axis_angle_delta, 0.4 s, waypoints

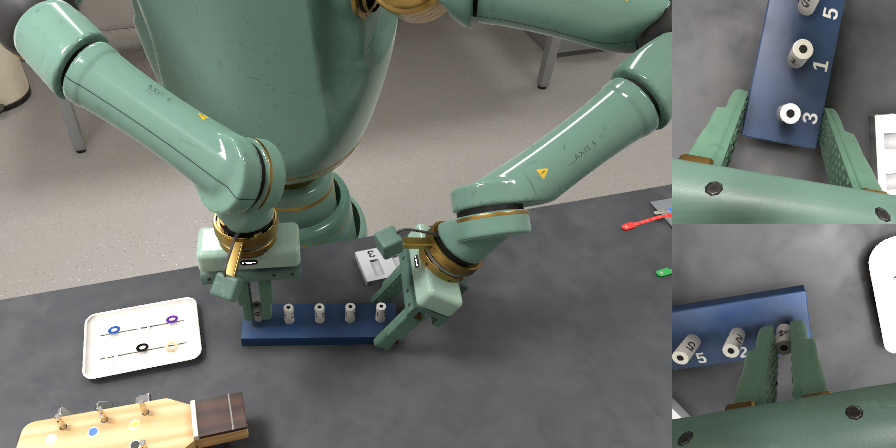R 430 169 45, 0 0 -100, 45 -89 0, 11. L 368 313 20, 19 -46 -87, -92 -39 0, 54. Camera 864 448 663, -68 -27 -69, -37 93 0

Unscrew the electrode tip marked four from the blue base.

right position: 0.0 -0.1 1.1; rotation: 0.08 0.06 0.99 2.2; gripper: 0.0
left position: 0.0 -0.1 0.0; rotation: -0.28 0.19 -0.94 0.5; gripper: 4.4
